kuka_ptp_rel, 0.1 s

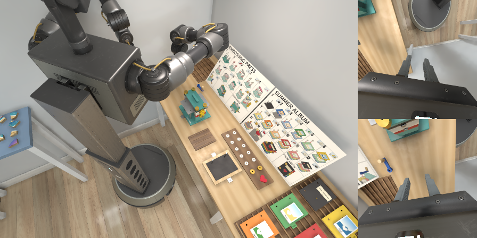R joints 88 22 -108 102 -72 -5 122, 490 -159 157, 0 0 -100, -74 67 0, 39. L joints 115 1 -113 134 -56 4 -115, 330 60 278, 0 0 -100, -44 90 0, 32. Torso joints 852. Base. Camera -318 -545 1027, 48 25 -84, 41 -91 -4

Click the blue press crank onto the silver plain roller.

R: PTP_REL {A1 0.02, A2 0.02, A3 0.01, A4 0.15, A5 -0.03, A6 -0.05, A7 0.12}
L: PTP_REL {A1 0.04, A2 -0.04, A3 0.04, A4 0.11, A5 0.00, A6 -0.04, A7 0.14}
SET_base({forward 3.6, left 0.0, turn_left -0.08})
